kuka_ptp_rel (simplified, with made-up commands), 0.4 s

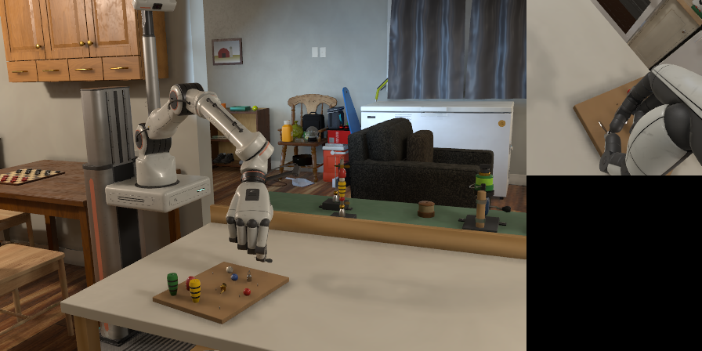R joints 28 57 55 -47 49 45, 765 -447 47, -1 0 -100, 41 -91 0, 0, tips 24 52 155, 26 77 157, 9 63 94, -14 59 84, -31 57 76. Torso joints 522. Base. Camera 1396 -1551 535, -48 85 -21, 88 48 -3

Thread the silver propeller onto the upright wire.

PTP_REL {A1 -5.90, A2 -11.18, A3 13.87, A4 -4.34, A5 1.18, A6 8.38}
